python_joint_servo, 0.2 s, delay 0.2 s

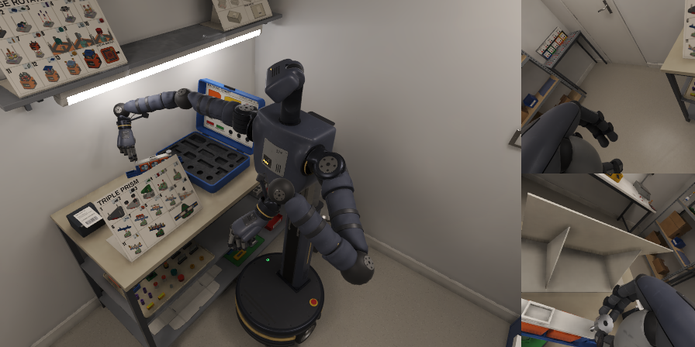R joints 95 77 -117 41 145 -86 -108, 422 -643 229, 1 1 -100, 45 90 1, 17, tips 15 31 123, 23 64 125, 6 64 125, -10 43 56, -22 42 51. L joints 58 53 -30 133 70 -101 41, 437 202 389, 0 0 -100, -94 34 0, 21, tips 15 -29 125, 24 -65 125, 7 -65 125, -10 -41 66, -21 -39 60. Torso joints 841. Base. Camera 838 694 1192, -53 -56 -64, -74 67 2
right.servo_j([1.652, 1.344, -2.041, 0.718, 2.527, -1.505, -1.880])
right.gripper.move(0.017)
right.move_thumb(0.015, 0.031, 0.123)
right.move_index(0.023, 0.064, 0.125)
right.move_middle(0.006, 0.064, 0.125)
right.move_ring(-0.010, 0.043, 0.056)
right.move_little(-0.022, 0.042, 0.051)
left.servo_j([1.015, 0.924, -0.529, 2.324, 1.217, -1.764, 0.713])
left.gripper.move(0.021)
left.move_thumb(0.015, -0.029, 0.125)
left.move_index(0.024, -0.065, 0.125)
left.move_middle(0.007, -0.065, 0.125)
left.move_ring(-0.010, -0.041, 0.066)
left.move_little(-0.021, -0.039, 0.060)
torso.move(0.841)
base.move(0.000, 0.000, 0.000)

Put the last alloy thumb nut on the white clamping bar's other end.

right.servo_j([1.604, 1.337, -2.036, 0.708, 2.560, -1.489, -1.906])
right.gripper.move(0.002)
right.move_thumb(0.016, 0.047, 0.118)
right.move_index(0.022, 0.056, 0.122)
right.move_middle(0.005, 0.056, 0.122)
right.move_ring(-0.011, 0.042, 0.056)
left.gripper.move(0.022)
left.move_thumb(0.015, -0.028, 0.125)
left.move_index(0.024, -0.066, 0.126)
left.move_little(-0.022, -0.039, 0.059)
